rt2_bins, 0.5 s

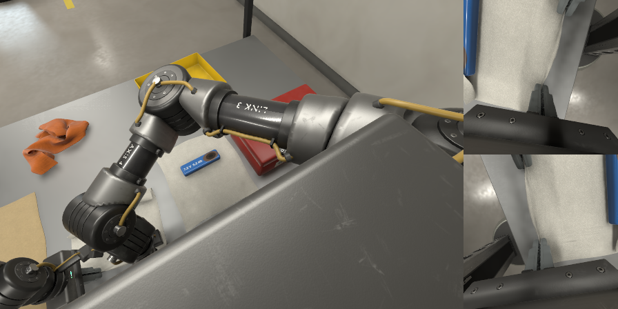R 265 131 14, 5 14 -99, 100 -9 4, 2. L 282 272 14, 2 -14 -99, -100 7 -3, 2. Base. Head -31 61. Camera 105 -34 642, 42 -25 -87, -52 -86 0

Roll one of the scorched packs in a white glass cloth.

0 132 127 148 128 128 128 255 133 128 148 128 128 128 255 128 128 128 128 128
